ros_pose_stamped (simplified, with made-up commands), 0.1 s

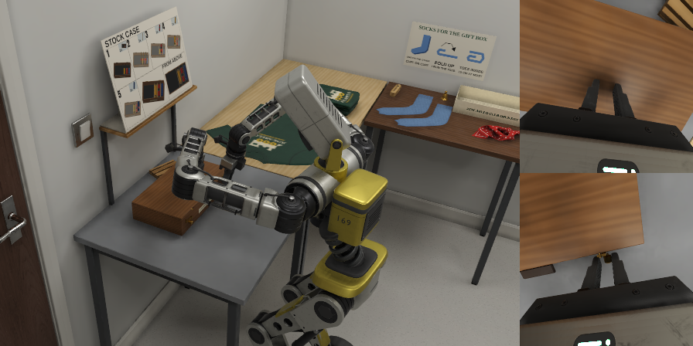R 465 -52 68, 22 3 -98, 17 -99 0, 20. L 538 93 91, 21 4 -98, 18 -98 0, 26. Base. Camera -529 1288 1199, 45 -71 -55, -82 -57 6
right_pose: {position: {x: 0.4646, y: -0.0525, z: 0.0678}, orientation: {x: -0.990, y: -0.085, z: -0.111, w: 0.007}}
right_gripper: {position: 0.0200}
left_pose: {position: {x: 0.5377, y: 0.0932, z: 0.0910}, orientation: {x: -0.990, y: -0.089, z: -0.108, w: 0.009}}
left_gripper: {position: 0.0255}
base: {forward: 0.0000, left: 0.0000, turn_left: 0.000}

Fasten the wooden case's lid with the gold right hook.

right_pose: {position: {x: 0.4644, y: -0.0483, z: 0.0648}, orientation: {x: -0.990, y: -0.088, z: -0.108, w: 0.012}}
right_gripper: {position: 0.0183}
left_pose: {position: {x: 0.5371, y: 0.0938, z: 0.0780}, orientation: {x: -0.991, y: -0.089, z: -0.103, w: 0.010}}
base: {forward: -0.0001, left: 0.0000, turn_left: 0.000}
